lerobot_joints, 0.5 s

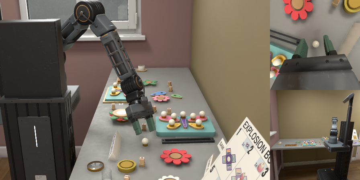R joints 116 42 111 -97 19 -53, -216 -433 72, -49 -28 -83, -49 87 0, 50. Torso joints 519. Base. Camera -1394 -434 612, 95 3 -30, 3 -100 -2
{"j1.pos": 115.8, "j2.pos": 42.3, "j3.pos": 110.6, "j4.pos": -96.5, "j5.pos": 18.9, "j6.pos": -53.3, "grip.pos": 53, "t1.pos": 518.7, "forward.pos": 0.0, "left.pos": 0.0, "turn_left.pos": 0.0}

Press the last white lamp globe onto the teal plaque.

{"j1.pos": 115.5, "j2.pos": 49.3, "j3.pos": 107.9, "j4.pos": -107.8, "j5.pos": 19.5, "j6.pos": -40.9, "grip.pos": 53, "t1.pos": 518.8, "forward.pos": 0.1, "left.pos": 0.0, "turn_left.pos": 0.0}
